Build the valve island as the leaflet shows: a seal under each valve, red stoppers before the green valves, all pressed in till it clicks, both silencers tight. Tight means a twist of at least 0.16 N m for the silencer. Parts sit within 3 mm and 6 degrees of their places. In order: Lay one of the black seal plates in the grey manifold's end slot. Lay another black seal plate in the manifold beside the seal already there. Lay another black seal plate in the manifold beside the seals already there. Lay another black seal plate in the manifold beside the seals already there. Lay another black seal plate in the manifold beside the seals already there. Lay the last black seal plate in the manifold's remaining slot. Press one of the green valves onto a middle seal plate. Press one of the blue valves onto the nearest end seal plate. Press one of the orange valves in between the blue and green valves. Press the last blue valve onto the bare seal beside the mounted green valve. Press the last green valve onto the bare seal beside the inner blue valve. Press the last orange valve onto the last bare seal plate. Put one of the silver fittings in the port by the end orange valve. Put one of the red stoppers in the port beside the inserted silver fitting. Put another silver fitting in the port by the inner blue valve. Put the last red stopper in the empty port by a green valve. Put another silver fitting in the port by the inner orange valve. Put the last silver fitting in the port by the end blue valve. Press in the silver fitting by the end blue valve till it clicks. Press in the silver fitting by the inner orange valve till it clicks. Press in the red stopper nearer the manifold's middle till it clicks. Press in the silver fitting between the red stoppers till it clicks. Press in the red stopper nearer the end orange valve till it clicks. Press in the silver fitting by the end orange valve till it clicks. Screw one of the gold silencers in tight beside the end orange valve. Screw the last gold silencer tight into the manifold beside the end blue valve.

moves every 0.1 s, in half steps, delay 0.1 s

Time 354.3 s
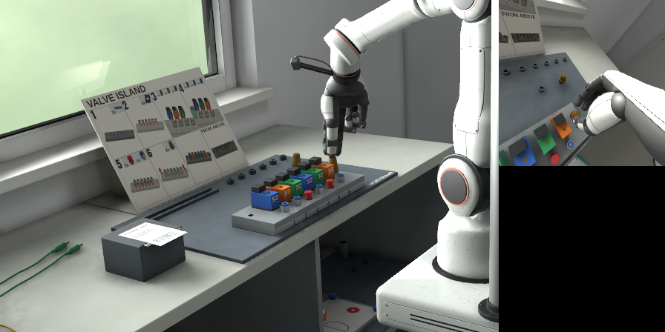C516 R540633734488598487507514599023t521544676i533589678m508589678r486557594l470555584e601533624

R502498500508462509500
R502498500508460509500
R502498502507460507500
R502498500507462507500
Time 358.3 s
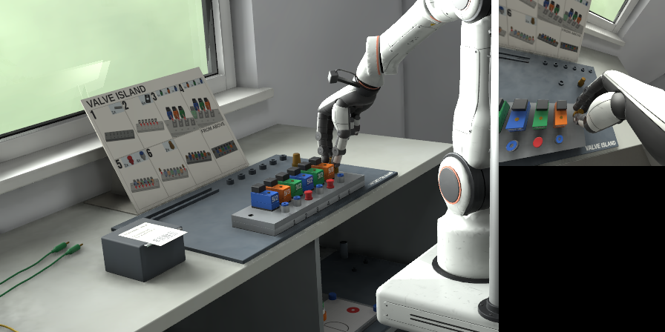C516 R540638733484598489462505592007t521549677i534574677m509582678r486561579l469559572e600533623

R500500498493536493500
R500500498493536493500
R500500498493536493500
R500502498493536495500
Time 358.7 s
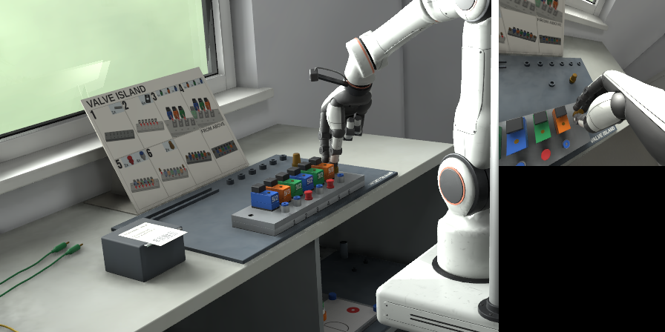C516 R539638733485598489489509599008t521549677i534574677m509582678r485561579l469559572e601533623

R500502498493540493500
R500502498490552492500i499497499
R500502500488564490500
R502502500486572490500
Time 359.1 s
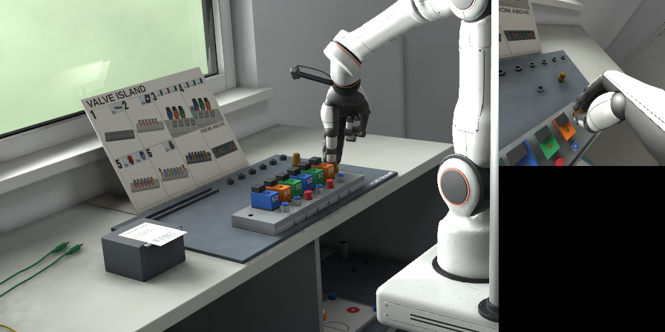C516 R540638734486598490524514596008t521549677i534574677m509583678r485561579l469559572e600533626

R502502500484582489500
R502502500481592487500
R500502500481598485500
R502502500481600485500
